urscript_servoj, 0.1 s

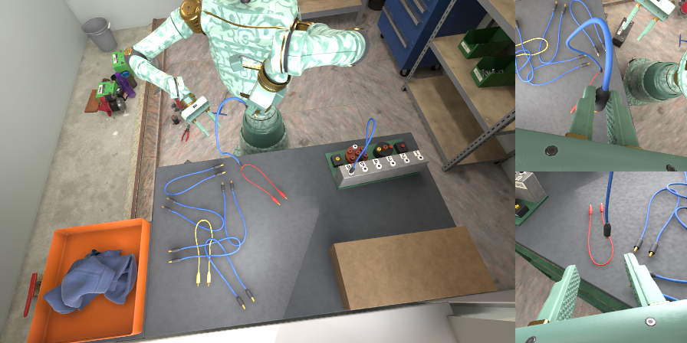R joints 70 47 -78 125 -127 43 -1, 422 -14 199, 29 79 -54, 94 -35 0, 50. L joints 133 39 -99 64 -89 124 -94, 501 223 505, 3 -46 -89, -100 -6 0, 14. Torso joints 393. Base. Camera 898 452 1028, -39 -24 -89, -39 92 -7
servoj([1.2132, 0.8200, -1.3601, 2.1854, -2.2244, 0.7546, -0.0179]) # right
rq_move(138) # right
servoj([2.3225, 0.6737, -1.7309, 1.1178, -1.5491, 2.1716, -1.6484]) # left
rq_move(223) # left
set_torso([0.393])
set_base([0.000, 0.000, 0.0000])

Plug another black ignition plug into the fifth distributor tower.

rq_move(254) # left
set_base([0.000, 0.000, -0.0003])
